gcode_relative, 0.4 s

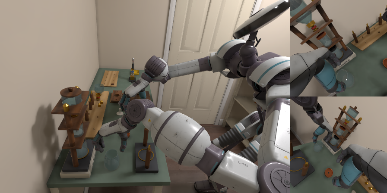R 714 74 170, 0 0 -100, 94 35 0, 55, tips 21 21 153, 34 96 155, 9 96 155. L 808 282 103, 0 1 -100, -99 10 0, 66, tips 21 -14 153, 34 -101 155, 9 -101 155. Base. Camera 745 845 679, -10 -87 -49, -99 7 8

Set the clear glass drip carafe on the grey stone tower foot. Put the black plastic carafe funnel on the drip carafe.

T1 G91 G1 X36.9 Y-53.5 Z-64.8 A0.0 B-0.1 C-3.1 S70.1
T1 M100 (thumb) -0.1 -4.1 0.0
T1 M100 (index) 0.0 2.6 0.0
T1 M100 (middle) 0.0 2.6 0.0
T2 G91 G1 X0.0 Y-0.4 Z-0.6 A0.0 B0.0 C0.0 S66.7
